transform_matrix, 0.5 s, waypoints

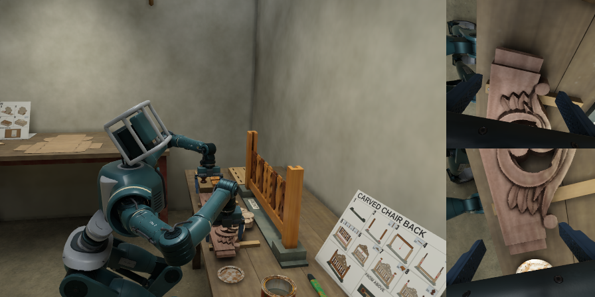R 366 -239 779, -1 17 -98, 100 0 -1, 109. L 381 239 764, 0 -17 -98, 100 0 0, 110. Base. Camera 151 -1310 1419, 18 95 -27, 98 -18 2
right matrix: 0.002 1.000 -0.007 0.366 0.985 -0.001 0.173 -0.239 0.173 -0.007 -0.985 0.779; gripper: 0.109
left matrix: 0.001 1.000 0.001 0.381 0.985 -0.001 -0.174 0.239 -0.174 0.001 -0.985 0.764; gripper: 0.110
base: 0.000 0.000 0.000

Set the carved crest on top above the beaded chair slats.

right matrix: 0.002 1.000 0.001 0.379 0.985 -0.003 0.172 -0.239 0.172 0.000 -0.985 0.763
